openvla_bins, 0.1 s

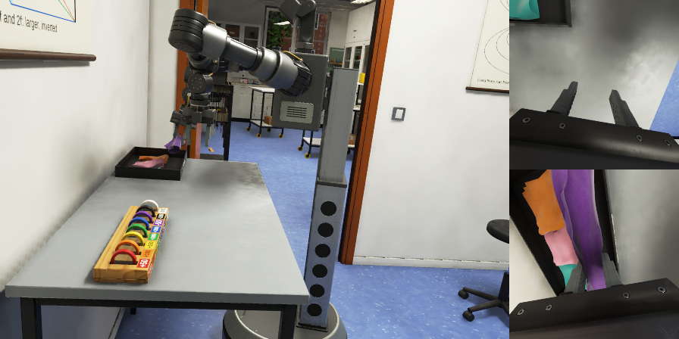R -330 -123 1759, -32 92 21, 94 29 17, 27. L -204 -98 1464, -8 97 25, 99 11 -9, 56. Base. Camera 464, 9 -97 -25

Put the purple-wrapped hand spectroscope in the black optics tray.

123 133 128 128 128 128 52 128 128 128 128 128 128 130 128 128 128
